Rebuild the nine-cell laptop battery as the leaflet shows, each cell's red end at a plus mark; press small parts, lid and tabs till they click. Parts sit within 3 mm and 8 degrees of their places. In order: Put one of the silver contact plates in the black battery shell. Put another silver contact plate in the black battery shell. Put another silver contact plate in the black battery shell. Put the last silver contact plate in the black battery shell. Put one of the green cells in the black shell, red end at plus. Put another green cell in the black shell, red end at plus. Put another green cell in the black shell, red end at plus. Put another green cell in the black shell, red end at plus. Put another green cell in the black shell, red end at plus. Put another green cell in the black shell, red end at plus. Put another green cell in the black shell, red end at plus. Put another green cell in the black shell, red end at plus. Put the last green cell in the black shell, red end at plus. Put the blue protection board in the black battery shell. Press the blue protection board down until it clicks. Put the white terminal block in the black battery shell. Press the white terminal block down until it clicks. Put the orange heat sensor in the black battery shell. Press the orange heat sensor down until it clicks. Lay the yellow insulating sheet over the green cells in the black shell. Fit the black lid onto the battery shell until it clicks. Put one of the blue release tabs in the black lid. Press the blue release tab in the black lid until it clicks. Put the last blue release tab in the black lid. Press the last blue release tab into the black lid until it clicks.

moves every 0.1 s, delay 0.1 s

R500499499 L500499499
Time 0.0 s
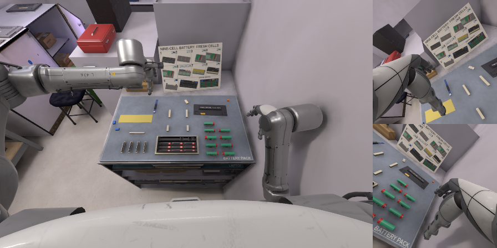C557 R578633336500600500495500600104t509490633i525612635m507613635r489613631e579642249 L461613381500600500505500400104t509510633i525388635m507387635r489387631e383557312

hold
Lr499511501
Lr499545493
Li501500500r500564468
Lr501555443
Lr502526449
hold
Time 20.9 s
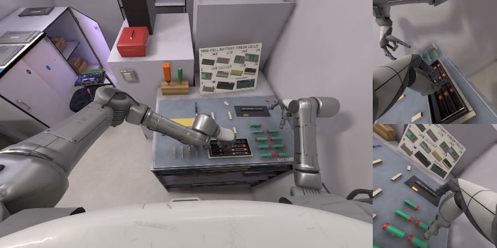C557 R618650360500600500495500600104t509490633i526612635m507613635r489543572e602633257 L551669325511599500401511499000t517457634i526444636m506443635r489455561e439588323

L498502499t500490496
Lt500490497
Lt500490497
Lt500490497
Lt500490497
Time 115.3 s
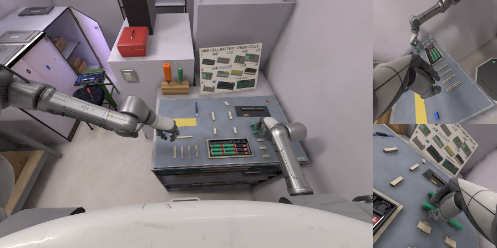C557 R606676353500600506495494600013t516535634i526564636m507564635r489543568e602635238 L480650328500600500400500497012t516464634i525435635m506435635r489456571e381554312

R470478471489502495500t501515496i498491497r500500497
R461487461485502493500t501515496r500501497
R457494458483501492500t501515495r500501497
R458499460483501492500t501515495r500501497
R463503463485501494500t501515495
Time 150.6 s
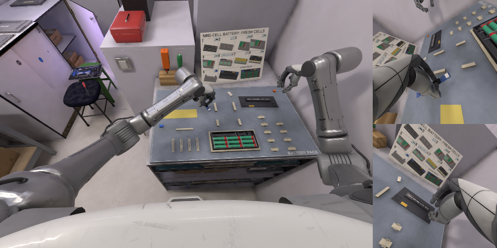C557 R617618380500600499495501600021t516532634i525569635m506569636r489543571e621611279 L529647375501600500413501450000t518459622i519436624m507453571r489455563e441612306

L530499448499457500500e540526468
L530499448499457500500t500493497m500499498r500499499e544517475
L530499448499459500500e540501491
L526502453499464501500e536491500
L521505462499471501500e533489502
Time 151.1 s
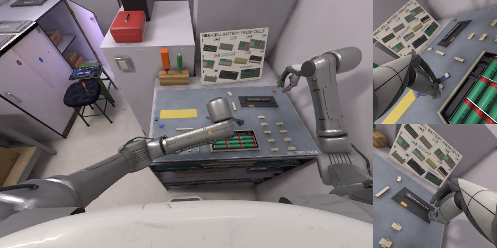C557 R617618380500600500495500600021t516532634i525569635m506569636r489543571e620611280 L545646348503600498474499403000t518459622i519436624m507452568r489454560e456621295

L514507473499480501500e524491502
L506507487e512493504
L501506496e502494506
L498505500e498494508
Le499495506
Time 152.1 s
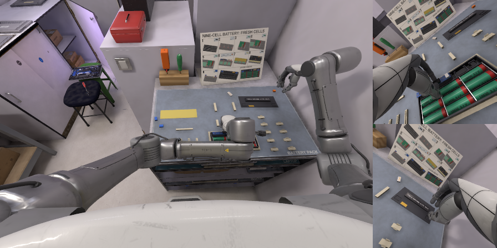C557 R617618380500600500495500600021t516532634i525569635m506569636r489543571e620611279 L551651336502600498504498400000t518459622i519436624m507452568r489454560e465617297

hold
L499500500
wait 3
L500499499500499499500e501496504
L500501498500498499500e500495506
L499503498e499495507
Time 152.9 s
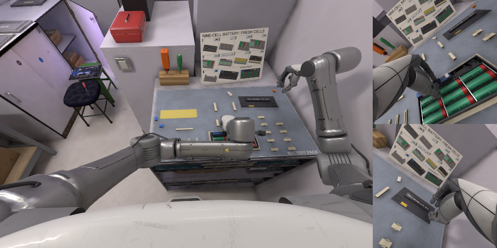C557 R617618380500600500495500600021t516532634i525569635m506569636r489543571e620611280 L551652336503600498505498400000t518459622i519436624m507452568r489454560e464617298

L499504499e498495507
L499503500e498494507
L499502499e499494506
L499501499e499496504
hold
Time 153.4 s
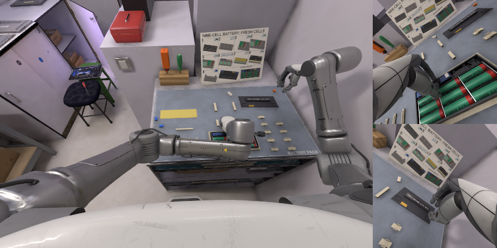C557 R617618380500600500495500600021t516532634i525569635m506569636r489543571e620611280 L552654336503600498506498400000t518459622i519436624m507452568r489454560e463614301

hold
Lt500496499i500504499
Lt500499500i500501500
Lt500501500i500499500
hold
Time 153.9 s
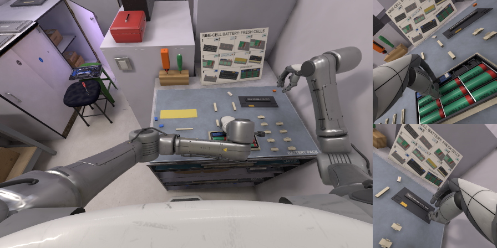C557 R617618380500600500495500600021t516532634i525569635m506569636r489543571e620611280 L552654336503600498506498400000t518460622i519436624m507452568r489454560e463614302

Lt500501500i500498500
hold
Lt499505499i499493500m500500501r500500501
Lt499507499i499492500m500501506r500502505
Lt499506500i499492501m500502508r500503507
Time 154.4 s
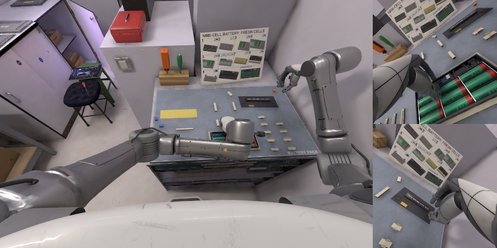C557 R617618380500600500495500600021t516532634i525569635m506569636r489543571e620611280 L552654336503600498506498400005t517464622i518433623m507452568r489454560e463614302

Lt500502500m500501508r500503507
L499497499i500502501m500500506r500501506
L499494499i500504500m500499504r500500504e500494506
L497493503505500500500m500499503e497487514
L494495512512500500500r500500502e493479521
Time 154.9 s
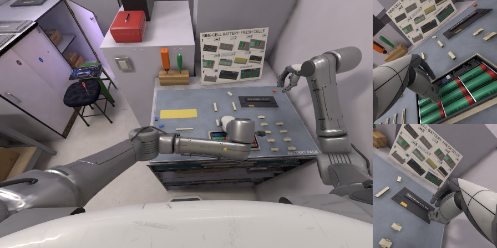C557 R617618380500600500495500600021t516532634i525569635m506569636r489543571e620611280 L551653336503600499506498400009t517467622i518430624m507453579r489457570e463613303

L493499514513500500500r500500501e494479520
L495503507507500500500e498486513
L498506501e501492507
L499508499e502494504
L499508499500500500500e502494504
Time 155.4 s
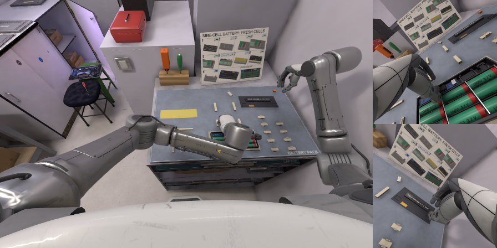C557 R617618380500600500495500600021t516532634i525569635m506569636r489543571e620611279 L550654341503599512506512401009t517467621i518430624m507453580r489457571e461605310

L499508499e502495504
L499509500t499502503e503495504
Le503494504
hold
Lt499503504
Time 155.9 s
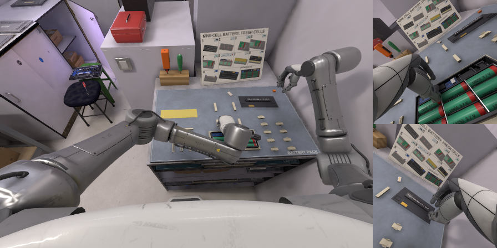C557 R617618380500600500495500600021t516532634i525569635m506569636r489543571e621611280 L550655342503599512506512401008t517466620i518430624m507453580r489457571e461601314

L499503501t499504504e503495503
L499494500t499504505e504485509
L499491500t499504504e504484510
L499492499
Lt500499499
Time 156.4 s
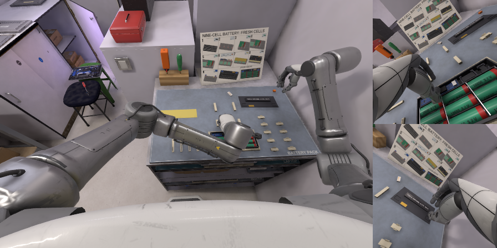C557 R617618380500600499495501600021t516532634i525569635m506569636r489543571e620611279 L550653341503599512506512401012t516470625i518430624m507453580r489457571e461596316

Lt501498498
hold
Rt500499501i500502501m500500499 Lt500499498
Rt498490502i499513503m500492494
Rt496475503i497527503m499480474
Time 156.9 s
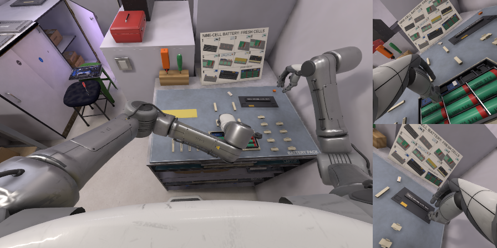C557 R617618380500600500495500600023t515531634i525571636m506569635r489543571e620611279 L550652341503599512506512401010t517468622i518430624m507453580r489457571e461595317

Rt495467500i494533500m500480459
Rt495468497i495530497m500489457
Rt497480496i494517496m501497471
hold
Ri497502499m501499494
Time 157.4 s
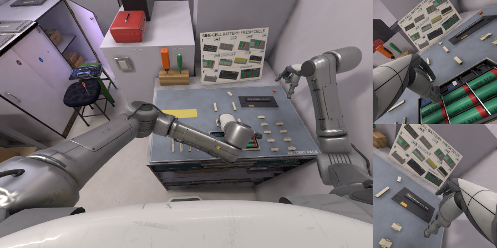C557 R617618380500600500495500600071t509492634i518610635m506548584r489543571e620611279 L550652341503599512506512401010t517468622i518430624m507453580r489457571e461595317

hold
R495501501500499500500t501505501i499498500m500500499 L497491499500502500500
R488504506500498500500t502509501i500494501 L493476500500505500500
R480508512500496500500t502512500i500491500 L479468503499510500500e471480517
R474511516500494500500t502511500i500494499 L459470506498517501500e445474521
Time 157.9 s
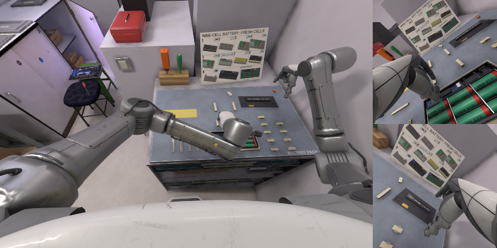C557 R613619382500600499493501600062t510497634i516602637m507547580r489543571e619611281 L547646342503599512501512401010t517468622i518430624m507453580r489457571e458593319

R470513518500493500500t502510498 L444476509497522501500e426470518
R467514520500492500500t502509495i500496499 L439480510497525501500e417467511
R466515521501491500500t502510492i500493496 L437483509497527502500e415463503
R468516520501491500500t503510490i500490493 L437486509496528502500e416459494
R468516520500491500500t502510493i500490490 L437487509496528502500e420455486
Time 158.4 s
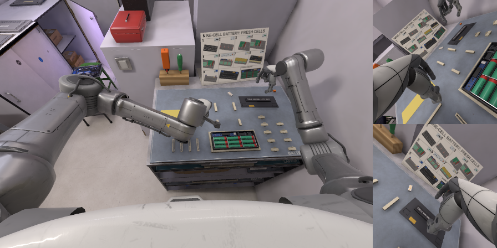C557 R598628393500600499478501598040t513514628i516592634m507547580r489543571e612612289 L518635346504600507458508410010t517468622i518431624m507453580r489457571e421577325

R467516521500491500500t501503496i500490491 L436487509497527502500e429450481
R466518520500491500500t500501499i500496495 L438488509497525502500
R468518520501491500500i500496498 L443489508497522502500
R469519519501491500500i500497500 L452490507498518501500
R472519518501492500500t500502500 L462493506499513501500
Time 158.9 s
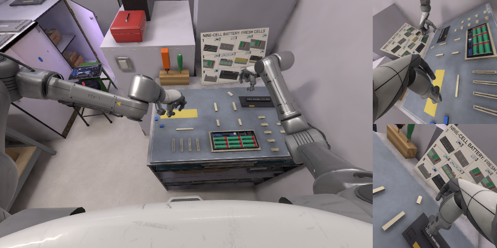C557 R581638404501600498462502592029t514519622i516581624m507547580r489543571e603611299 L487629351501600501422502437010t517468622i518431624m507453580r489457571e387552316

R477520515501493500500t500503500 L475496504499508501500
R483521511501495500500t500502500i500497499m500500499 L489498501
R489520506500496500500t500504499i501494498m500500497r500500498
R495517502500497500500t500501500i500501500m501500500r500500501 L500499499
R498511500501498500500m500500501r500500501 L500499499
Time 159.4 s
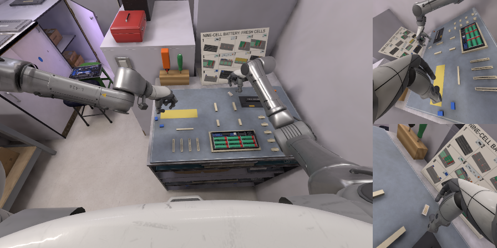C557 R571649411501600497452503588023t515522622i517575622m507547579r489543570e595610305 L479628352501600500416501445010t517468622i518431624m507453580r489457571e380542311

R500505498r500500501
R500500498i500501500
hold
hold
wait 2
R501499499 L501500498
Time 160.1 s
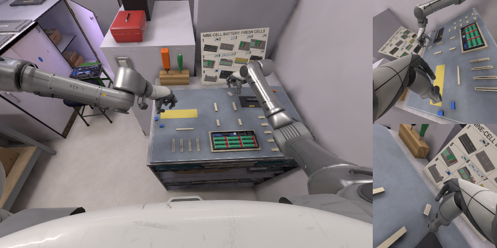C557 R571651411501600498451502587025t515522622i517579623m507547580r489543571e594611305 L479627352500600500416500445010t517468622i518431624m507453580r489457571e380542311

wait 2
L500499499
hold
R499500498
R496505496
R493511494500499500500
R494514495
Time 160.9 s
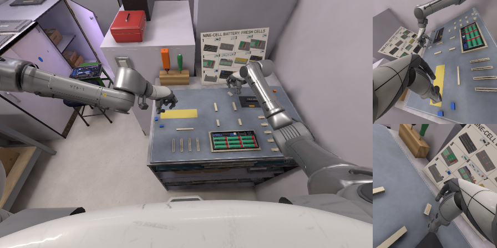C557 R570653411501600498451502587025t515522622i517579623m507547580r489543571e594611304 L479628352500600500416500445010t517468622i518431624m507453580r489457571e380542311

R498512497
R500508499
R500505499
R499502499
hold
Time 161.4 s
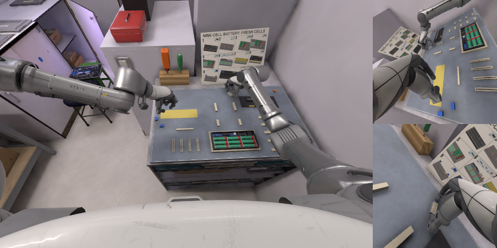C557 R569659410501600498450503587025t515522622i517579623m507547580r489543571e592613303 L479628352500600500416500445010t517468622i518431624m507453580r489457571e381542311

R500499499
hold
Rt500502500i500499500
Rt501505500i501495500
Rt501505500
Rt501505500i501495500
Rt501505500i500495500
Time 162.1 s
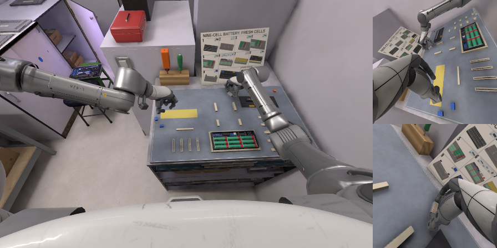C557 R569659410501600498450503587019t516526622i518575623m507547580r489543571e592613303 L479628352500600500416500445010t517468622i518431624m507453580r489457571e381542311

Rt500502499i500498499
Rt501507498i501493498m500500498r500500498
Rt501512496i502488495m500500496r500500497
R500497498t501513496i502487495r500500497
R500485494500497500500t501514496i502487495m500500497r500500497
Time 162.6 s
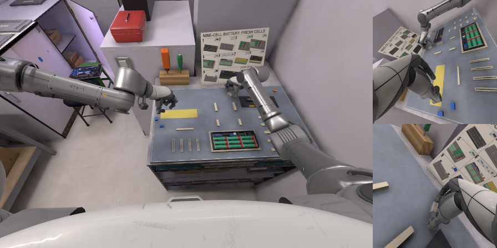C557 R569659410501600498450503587016t516528622i518572623m507547577r489543569e592613303 L479628352500600500416500445010t517468622i518431624m507453580r489457571e381542311

R500474487500494500500t501514497m500500497r500500497
R501473470499488500500t501514496i502488496m500500497r500500497
R502479452498481500500t501514496m500500497r500500497
R502487442498477500500t501514496m500500497r500501497
R503492439498475500500t501514496m500500497r500501497
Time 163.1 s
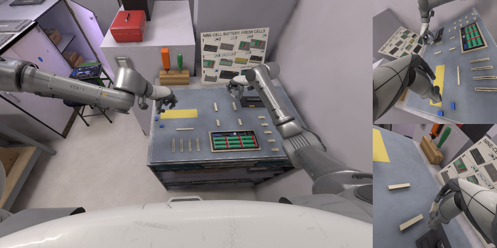C557 R569648395503600498433503574015t516528622i518572623m507547573r489543565e601614297 L479628352501600500416500445010t517468622i518431624m507453580r489457571e381542311

R503496439497473500500t501514496m500500497r500501497
R502498439497473500500t501514496m500500497
R501500438497473500500t501514496m500501498r500501498e522499472
R502501438497473500500t501514496m500501498e520499472
R502501439497475499500t501514495r500502499
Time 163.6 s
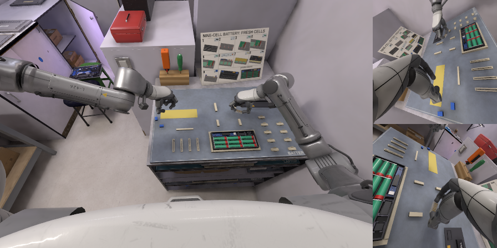C557 R570647362505600498406506534015t516529623i518572623m507548569r489545561e617615279 L479628353500600500416500445010t517468622i518431624m507453580r489457571e380542311

R502503442497478499500t501514495
R501505451497482500500t501514495
R501507462498486500500t501514496
R500508479498492500500t501514496
R500508492t501514496
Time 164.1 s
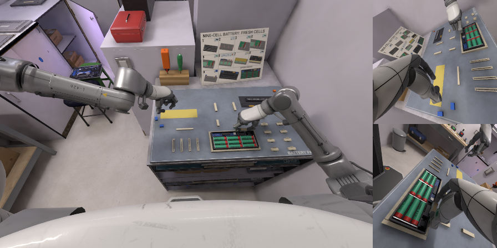C557 R571650338508600499400508501015t516529623i518572623m507548568r489547560e626614264 L479628353500600500416500445010t517468622i518431624m507453580r489457571e380542312

R500506498t501514495
R500504499t501514495
Rt501514495
Rt501514495
Rt501514495
Rt501514495
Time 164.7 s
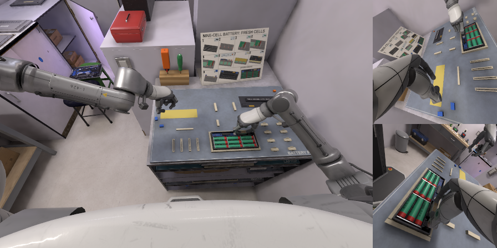C557 R571652337507600497400507500015t516529623i518572623m507548568r489547560e626614263 L479628353500600500416500445010t517468622i518431624m507453580r489457571e380542311

Rt501514495
R499500499t501514496
R499501499t501514496
R499503498t501514495
R499504498t501514495
R499504499t501514495
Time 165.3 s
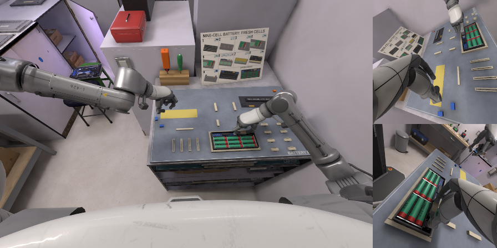C557 R571653337507600497400507500015t516529623i518572623m507548568r489547560e626614263 L479628353500600500416500445010t517468622i518431624m507453580r489457571e381542311

R499503500t501514495
Rt501514495
R500500499501500499500t501514495
Rt501514495
Rt501514495
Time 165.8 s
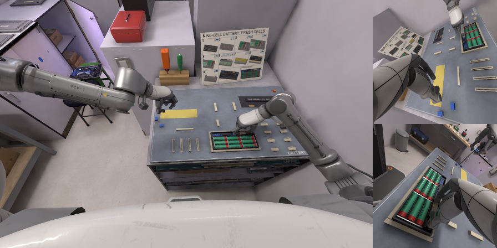C557 R571655337508600498400508500015t516529622i518572623m507548568r489547560e625615263 L479628353500600500416500445010t517468622i518431624m507453580r489457571e380542311

Rt501511497i501491497
Rt500504499i500497499
Rt500499500i500501500
hold
Rt500498500i500501500
Ri500501500
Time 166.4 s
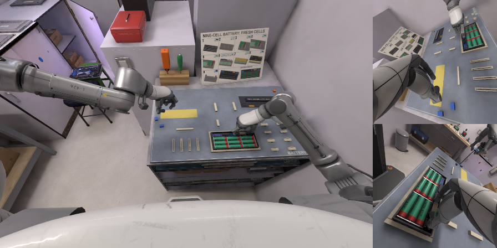C557 R571655337508600498400508500017t516528622i518573623m507548568r489547560e625615263 L479628353500600500416500445010t517468622i518431624m507453580r489457571e381542312

Rt500496500i500503500
Rt499495500i499505500m500499504r500499503
Rm500499507r500499505
Rm500499509r500499506
R499498499m500500507r500499506
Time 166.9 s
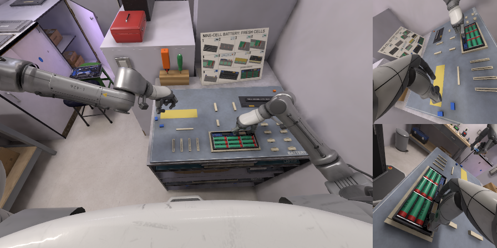C557 R571655337508600498400508500023t515523622i517578623m507547571r489546563e625615262 L479628353500600500416500445010t517468622i518431624m507453580r489457571e380542311

R499496499m500500505r500499505
R501493499m500500503r500498504e498500503
R513491500500500498500m500500502r500499503
R524491501500500496500r500499502
R519496501
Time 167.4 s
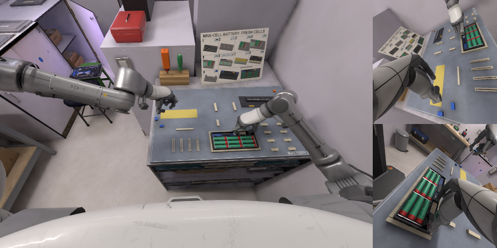C557 R574653337509600498400509500025t515522622i517579623m507547579r489544570e626614262 L479628353500600500416500445010t517468622i518431624m507453580r489457571e381542311

R507502500
R500506500499500499500
R499508499
R499507499
R500508499i499502502
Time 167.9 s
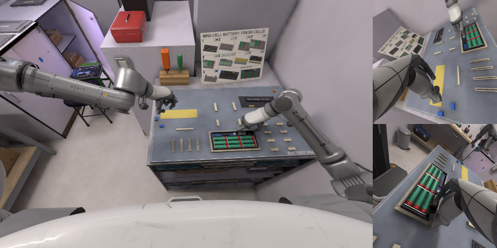C557 R579654338512599497401512500024t515522622i517577622m507547580r489543571e628612263 L479628353500600500416500445010t517468622i518431624m507453580r489457571e381543312

R501507499
Ri499505504
R502506499i498506505
R502505499i498507505
R502497498i498507506
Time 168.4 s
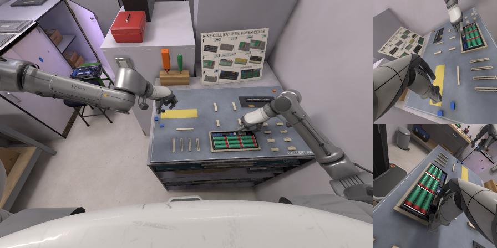C557 R578654339511599497401511500023t515522622i518576621m507547580r489543571e628613263 L479628353501600500416501445010t517468622i518431624m507453580r489457571e381543312

R502490499i498508506
R501491499
Ri500502500
Ri501497497
R499498498i501496497
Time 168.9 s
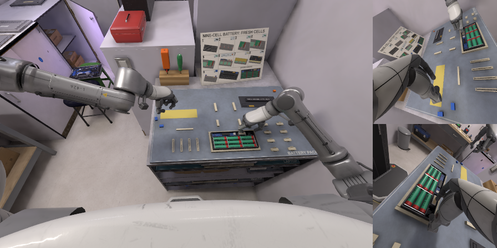C557 R579651338512599497401512500027t515522622i516583626m507547580r489543571e629611263 L479628353500600500416500445010t517468622i518431624m507453580r489457571e380542311

hold
hold
R505488506502504500500t500503500i500496500
R511477515503509500500t501506500i501494500
R521478528504515500500t502509500e501496509
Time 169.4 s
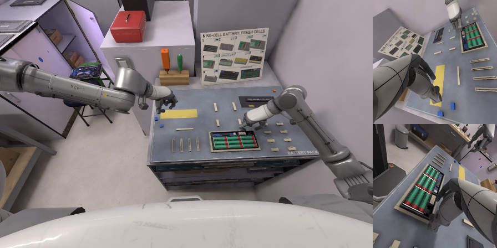C557 R580648340512599498401512504023t515523622i517578624m507547580r489543571e629611263 L479628353500600500416500445010t517468622i518431624m507453580r489457571e380542311

R531486541506521500500t501505500i501494500e497499510
R536491547508526500500t501505500i501495500e495501510
R537495549509528499500t500503499i500495499
R537497549510530497500t500501500i500498500
R537497549510531495500t500501500i500499500
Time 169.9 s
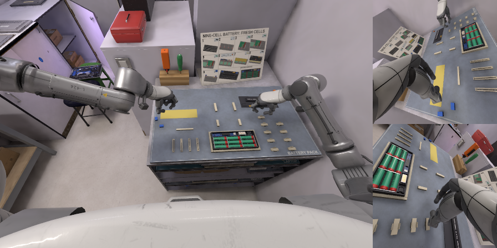C557 R598643363513599504412509547010t517532622i518570624m507547580r489543571e628610268 L479628353500600500416500445010t517468622i518431624m507453580r489457571e380543311

R536498549510532494500
R535500550509532493500
R535501550508532492500
R535502550508531491500
R535503550507530491500
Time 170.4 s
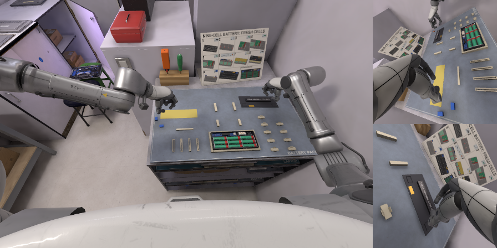C557 R618643391526596506455507589010t517532622i518570624m507547580r489543571e621611280 L479628353500600500416500445010t517468622i518431624m507453580r489457571e380542311

R534504549506529491500
R532506546504526490500
R527509541503522491500
R518513528503516493500
R510515515502511494500
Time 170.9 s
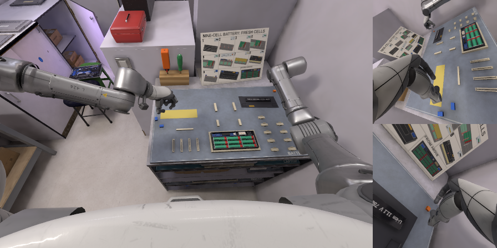C557 R636647415538592495501505600010t517532622i518570624m507547580r489543571e605604303 L479628352500600500416500445010t517468622i518431624m507453580r489457571e380542311

R504510505502506496500
hold
hold
hold
hold
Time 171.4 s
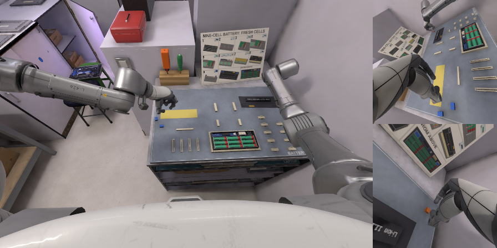C557 R638651417542591494509503600010t517532622i518570624m507547580r489543571e600602309 L479628352500600500416500445010t517468622i518431624m507453580r489457571e380543311

hold
hold
R499498499
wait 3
R502506498500499500500
R505512497500497500500
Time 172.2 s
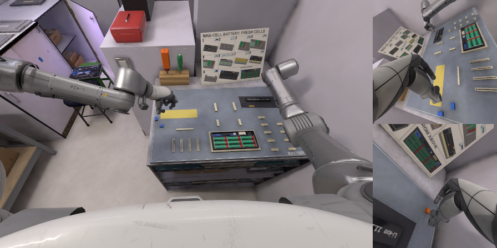C557 R638651418542591494509502600010t517532622i518570624m507547580r489543571e600602309 L479628352500600500416500445010t517468622i518431624m507453580r489457571e380542311

R506514497
R506511497
R504508498
R502505498
hold
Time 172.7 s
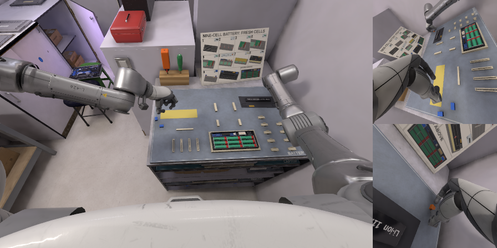C557 R641658417542591495506503600010t517532622i518570624m507547580r489543571e599602310 L479628352500600500416500445010t517468622i518431624m507453580r489457571e380542311

hold
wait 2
Rt500502500i500498500
Rt501505500i500495500
Ri500495500
Rt501505500i501494500
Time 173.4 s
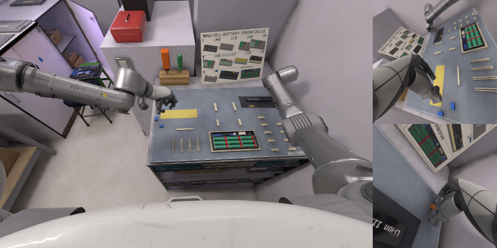C557 R641659417542591495506503600004t517536622i518566624m507547580r489543571e599602310 L479628352500600500416500445010t517468622i518431624m507453580r489457571e380542311

Rt501505500i501494500
Rt500502500i500499499
Rt500505498i500495497m500500499r500500499
Rt501510496i502490494m500500497r500500497
R498497497500499500500t501514494i502486493
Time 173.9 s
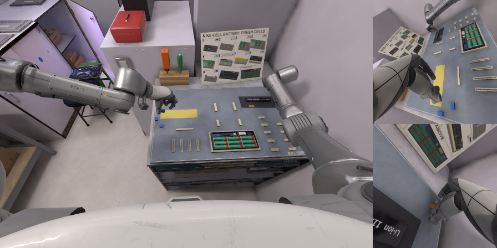C557 R641659417542591495506503600001t518538622i519564624m507547579r489543571e599602310 L479628352500600500416500445010t517468622i518431624m507453580r489457571e380542311

R495485492500496500500t501513495m500500496r500500497
R489473485500491500500t501514494m500500497r500500497
R477473468500483500500t501514494m500500497r500500497e521526461
R466480452499475500500t501514494i502488494m500500497r500500497e524531447
R461487444498471501500t501514494m500500497r500501497e529524442
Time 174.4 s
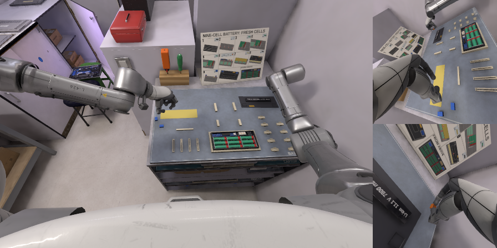C557 R634650408543590503487502599000t518538622i519563623m507547574r489543566e606609298 L479628352501600500416500445010t517468622i518431624m507453580r489457571e380542311

R459492443498469501500t501514494m500500497r500501497e531513444
R459496443498467501500t501514494m500500497r500501497e531504447
R460498443497465501500t501514494m500500497e530496451
R460499443497465501500t501514494m500501497r500501498
R459500444497465501500t501514494
